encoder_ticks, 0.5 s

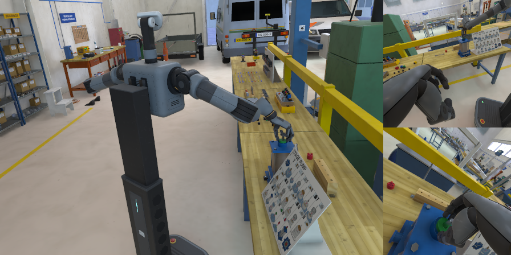R joints 1 72 -28 108 24 -80 108, 481 -505 262, 1 -4 -100, 34 -94 4, 33, tips 17 19 124, 26 69 125, 6 70 125, -13 40 63. L joints -33 68 33 119 118 -84 -33, 331 381 394, -33 -28 -90, -64 77 0, 10, tips 18 -28 108, 26 -65 109, 6 -44 74, -13 -40 67. Torso joints 914. Base. Camera -863 -1082 933, 68 63 -38, 66 -75 -7
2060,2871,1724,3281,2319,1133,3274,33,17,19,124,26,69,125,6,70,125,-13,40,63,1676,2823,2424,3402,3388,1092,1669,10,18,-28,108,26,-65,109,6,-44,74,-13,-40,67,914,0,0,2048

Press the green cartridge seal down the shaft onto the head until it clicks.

2059,2887,1728,3294,2333,1129,3277,27,17,24,124,26,68,125,6,66,124,-13,40,63,1676,2824,2425,3402,3389,1092,1671,10,18,-28,108,26,-65,109,6,-44,74,-13,-40,66,914,0,0,2048
